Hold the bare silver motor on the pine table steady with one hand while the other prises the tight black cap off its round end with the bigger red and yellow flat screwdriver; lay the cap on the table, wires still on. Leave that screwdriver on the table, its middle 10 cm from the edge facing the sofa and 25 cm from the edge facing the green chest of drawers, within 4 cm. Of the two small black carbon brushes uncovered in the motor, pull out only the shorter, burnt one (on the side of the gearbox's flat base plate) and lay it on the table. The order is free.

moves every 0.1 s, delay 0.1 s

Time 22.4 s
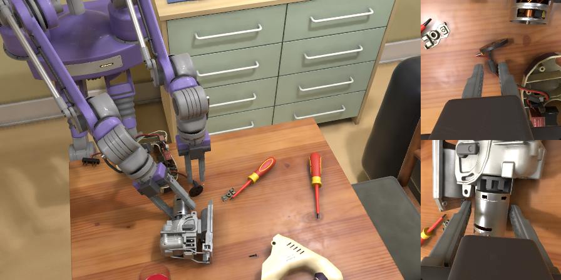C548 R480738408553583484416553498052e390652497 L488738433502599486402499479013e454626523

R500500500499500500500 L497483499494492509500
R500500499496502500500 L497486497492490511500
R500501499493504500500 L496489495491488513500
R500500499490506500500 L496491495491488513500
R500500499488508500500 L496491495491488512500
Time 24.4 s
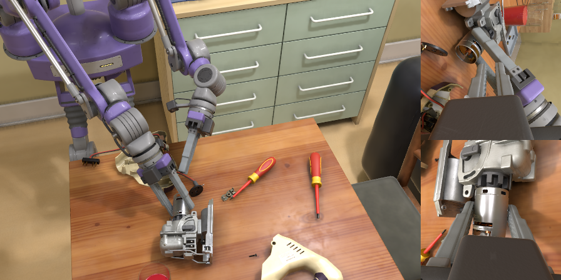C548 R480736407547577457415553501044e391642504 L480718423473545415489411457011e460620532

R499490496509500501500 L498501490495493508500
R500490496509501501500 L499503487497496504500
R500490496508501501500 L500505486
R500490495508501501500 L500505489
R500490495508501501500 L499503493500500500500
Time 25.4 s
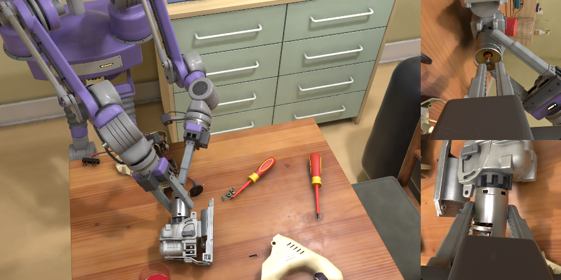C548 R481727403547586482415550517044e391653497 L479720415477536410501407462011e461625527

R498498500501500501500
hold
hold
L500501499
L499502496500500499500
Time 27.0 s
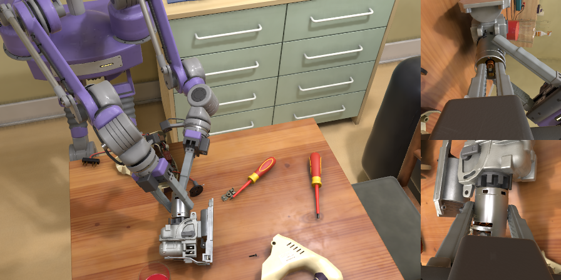C548 R480727403547586483415550517044e391654497 L479722411478537410499407462011e461628524

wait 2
L501500500
L503500500
L504500500
L504500499
L502501497
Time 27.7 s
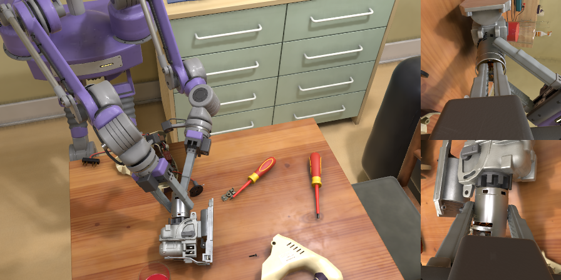C548 R480727403547586483415550517044e391654497 L481722411478537410499407462006e461628524

L501501496
L501501495
L501501496
L501501497
hold
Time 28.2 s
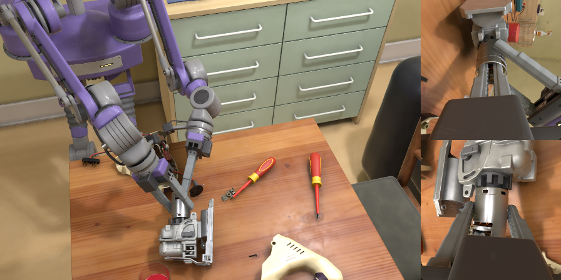C548 R481727402547586482415550518044e391655497 L481723410478537410499407462006e461629524

hold
L501500497500499500497
hold
hold
hold
L501501498500500500507
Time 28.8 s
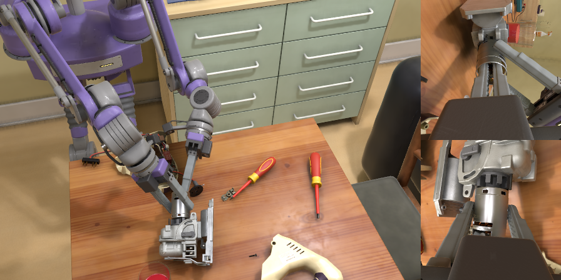C548 R480727402547586483415550517044e391655497 L481723409478537410499407462005e461629524

hold
hold
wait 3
L501500498500500498500
L501500498500501496500
L501500498500502493500
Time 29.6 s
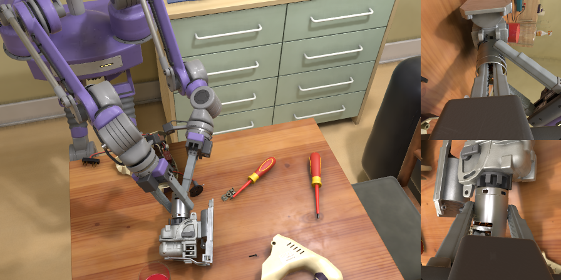C548 R481727402547586482415550518044e391654497 L481723410478537410498407462005e461629524

L501500498500503491500
L500499498501503491500
L500499499501503492500
L500499500500502494500
L499498502
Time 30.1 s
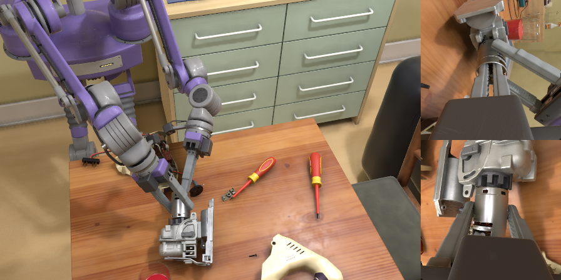C548 R480727402547586482415550518044e391655497 L481723409478542412483409461005e460628525

L499498504
L498497505
L498497507
L498496508
L498495511500501500500
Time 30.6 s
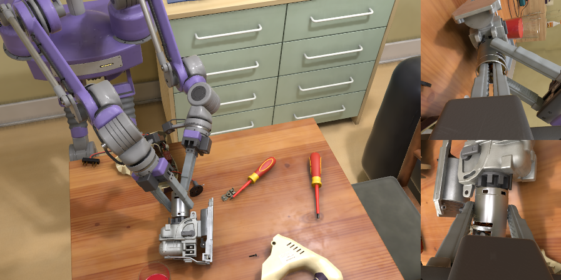C548 R480727403547587483415550518044e391654497 L481722411479542412481410462005e460626525

L498494513
L498495513
L499497508500500500497
hold
hold
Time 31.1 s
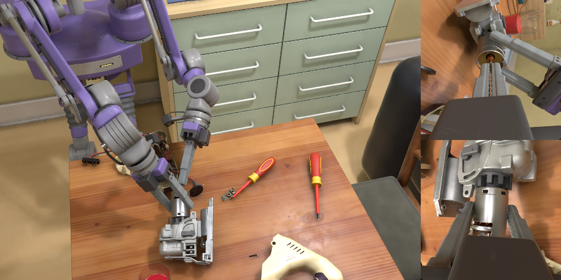C548 R480727403547586483415550517044e391654497 L480720416479542412480410462000e459623528

L500500500
R500500500500500500500
L500500500
hold
hold
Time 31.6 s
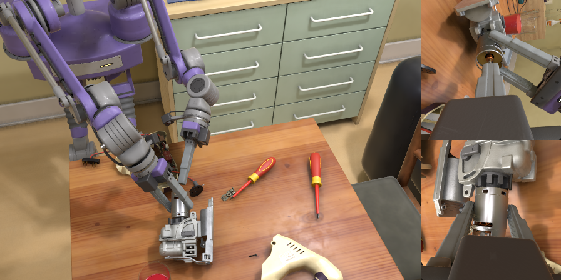C548 R480727403548586483415551517044e391654497 L480720416479542412480410462000e459623528

hold
L500500500500499501512
L500500499500499503500
L499501499500498505500
L499501499499497507500
L499501499499497509500
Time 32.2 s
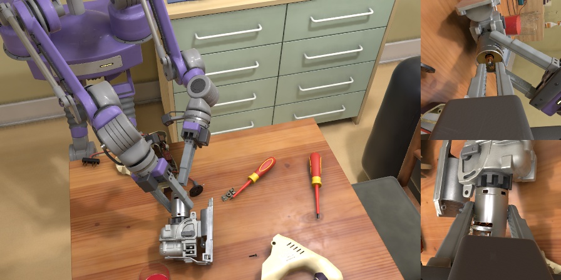C548 R480727403548586483415551517044e391654497 L480720415479541411485409462012e459624528

L499501499500497509500
L499501499500497506500
L499500499500498504500
hold
hold
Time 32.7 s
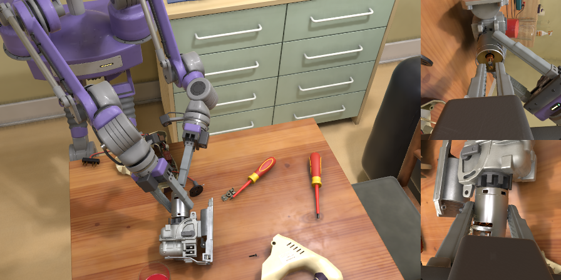C548 R480727403548586483415551517044e391654497 L479720415478538410499408462012e460625527

L500502497
L499503495500500499500
L499503494
L500503494500500499500
L501502494
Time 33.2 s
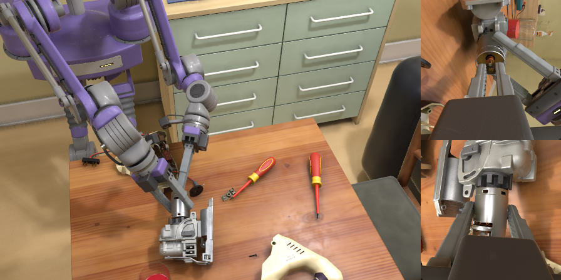C548 R480727403548586483415551517044e391654497 L479721413479538410499408462012e460626526

L501501496
L500501498
hold
hold
L500500500500500500497
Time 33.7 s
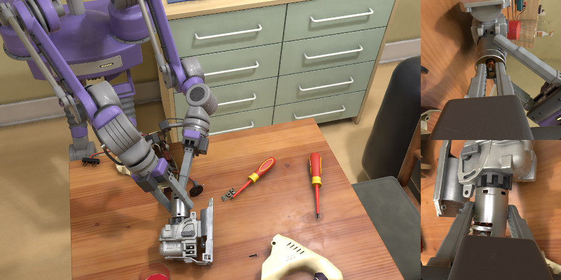C548 R480727403548586483415551517044e391654497 L479722411479538410498408462012e460627525

hold
hold
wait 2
L502500500
L504500500
L504500499
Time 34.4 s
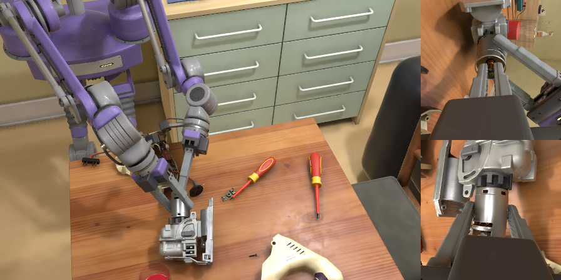C548 R480727403548586483415551517044e391654497 L479722411479538410498408462008e460628525

L504500498
L503501497
L502502496
L501502495
L501501495
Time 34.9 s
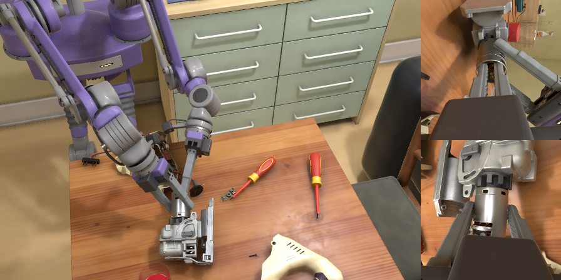C548 R481727403548586483415551517044e391654497 L481723410479538410498408462008e461628524

hold
hold
L501501498500499500497
hold
hold
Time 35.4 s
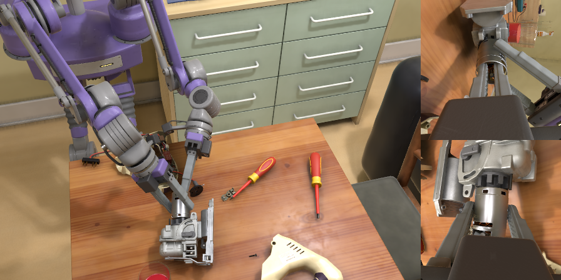C548 R481727402548586482416551517044e391654497 L481723410479538410498408462006e461629524

hold
L501500498500500500500
L501500498500500500507
hold
hold
hold
